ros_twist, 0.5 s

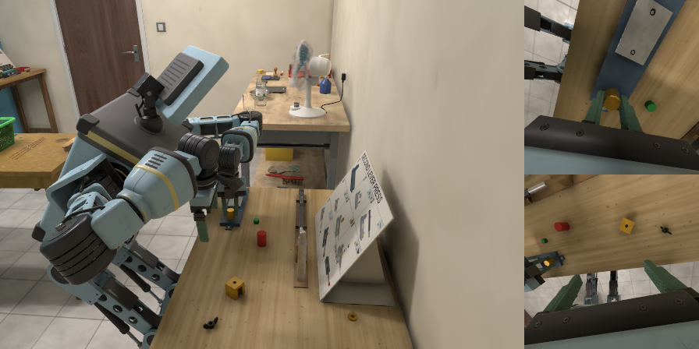R 364 -267 212, 0 19 -98, 0 -98 -19, 110. L 357 55 42, 0 1 -100, 98 18 1, 27. Base. Camera 581 -1077 732, -9 90 -43, 100 9 -1

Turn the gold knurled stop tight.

right_twist: {linear: {x: 0.000, y: 0.000, z: 0.000}, angular: {x: 0.00, y: 0.00, z: 0.00}}
right_gripper: {position: 0.110}
left_twist: {linear: {x: 0.000, y: 0.002, z: 0.000}, angular: {x: 0.02, y: 0.01, z: -2.21}}
left_gripper: {position: 0.018}
cmd_vel: {linear: {x: 0.000, y: 0.000}, angular: {z: 0.000}}
